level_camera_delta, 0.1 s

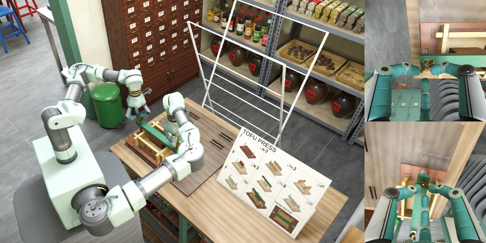R -30 1071 978, 0 100 0, -89 0 -46, 19, tips 0 -18 145, 14 8 145, -15 9 144. L -220 1084 1161, 0 100 0, 97 0 -24, 23, tips 0 20 131, 16 -9 131, -17 -10 131. Base. Camera 1243, 0 69 72, 100 -1 0

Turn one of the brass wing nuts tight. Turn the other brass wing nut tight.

R504499500500427500510t500496502i505503502m496503502 L503501499501427500505t500502502i502499502m497499502 B500500500
